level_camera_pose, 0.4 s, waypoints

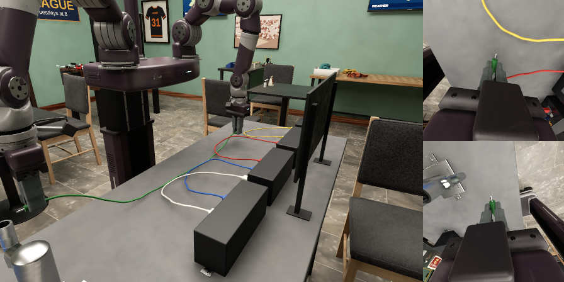R -345 305 422, 0 100 0, -78 0 63, 11. L 119 388 1070, 1 100 -1, 74 -1 -67, 11. Base. Camera 439, 0 38 93, 100 -1 0
R414576355500600500422500563011 L530597517501600499574499433011 B500500500

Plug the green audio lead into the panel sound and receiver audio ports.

R416576358500600501417500556000 L516580523501600499569499428000
